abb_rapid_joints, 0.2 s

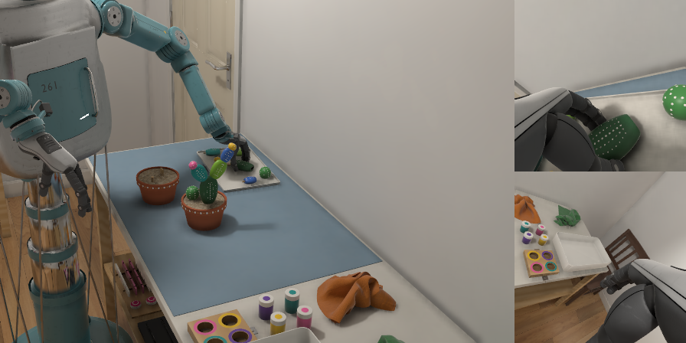R joints 33 51 -14 120 46 -93 31, 464 -326 360, 0 0 -100, 100 0 0, 96, tips 15 -12 123, 21 106 124, 4 106 125. L joints 8 68 -57 80 19 -56 145, 277 607 20, 17 3 -99, 8 -100 -1, 50, tips 15 -16 124, 23 -81 125, 6 -81 125. Torso joints 464. Base. Camera 1351 -1068 976, -46 77 -44, 85 53 3
T_ROB_R: MoveAbsJ [33.1,50.6,-14.4,119.6,46.0,-93.4,31.3], vmax, fine, tool0;
T_ROB_R: g_MoveTo 96.0;
T_ROB_R: Set_thumb [15.0,-12.0,123.1];
T_ROB_R: Set_index [21.2,105.6,124.3];
T_ROB_R: Set_middle [4.0,106.3,125.3];
T_ROB_L: MoveAbsJ [8.4,67.5,-56.6,79.5,18.9,-56.0,144.9], vmax, fine, tool0;
T_ROB_L: g_MoveTo 49.9;
T_ROB_L: Set_thumb [15.4,-16.0,124.2];
T_ROB_L: Set_index [23.4,-80.8,125.5];
T_ROB_L: Set_middle [6.3,-81.0,125.1];
Set_torso [464.2];
Set_base [0.0,0.0,0.0];

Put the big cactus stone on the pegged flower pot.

T_ROB_R: MoveAbsJ [33.0,50.6,-14.3,119.6,46.0,-93.3,31.3], vmax, fine, tool0;
T_ROB_L: MoveAbsJ [8.2,69.4,-56.1,82.2,20.2,-57.4,144.6], vmax, fine, tool0;
T_ROB_L: g_MoveTo 34.9;
T_ROB_L: Set_thumb [16.4,-35.5,120.4];
T_ROB_L: Set_index [22.5,-70.3,124.5];
T_ROB_L: Set_middle [6.3,-69.6,123.0];
Set_base [-0.2,0.0,0.0];
